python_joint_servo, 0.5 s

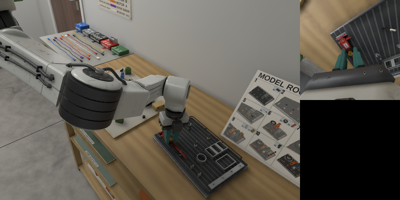R joints 84 87 -116 108 79 -67 145, 712 -317 53, 0 0 -100, 89 -46 -1, 22. Torso joints 470. Base. Camera 270 -661 649, 55 58 -60, 74 -67 3
arm.servo_j([1.468, 1.522, -2.027, 1.893, 1.371, -1.161, 2.529])
arm.gripper.move(0.022)
torso.move(0.470)
base.move(0.000, 0.000, 0.000)

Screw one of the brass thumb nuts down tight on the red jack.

arm.servo_j([1.432, 1.582, -2.103, 1.889, 1.398, -1.066, 1.381])
torso.move(0.477)
